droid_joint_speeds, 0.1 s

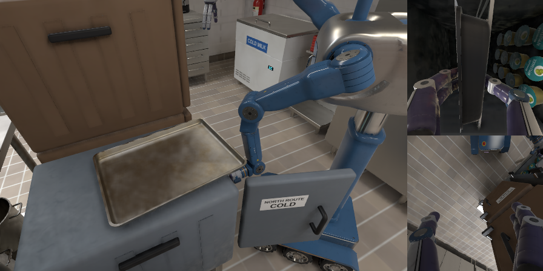R joints 134 0 39 0 -93 -90, 668 -225 1211, 2 0 -100, 0 100 0, 126, tips 0 -75 146, 12 74 147, -12 74 147. L joints 62 -5 74 49 94 8, 486 352 675, 71 69 -11, -8 -7 -99, 34, tips 0 20 145, 12 -31 146, -12 -31 147. Torso joints 736. Camera 273 940 1466, 29 -72 -63, -94 -34 -4

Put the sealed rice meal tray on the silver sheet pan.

[0.01, 0.00, 0.01, 0.00, 0.01, 0.00, 0.00, 0.000, 0.000, 0.000, 0.000, 0.000, 0.000, 0.000, 0.000, 0.000, 0.13, -0.02, 0.23, 0.02, 0.11, 0.07, 0.84, 0.000, 0.000, 0.000, 0.000, 0.000, 0.000, 0.000, 0.000, 0.000, 0.000]
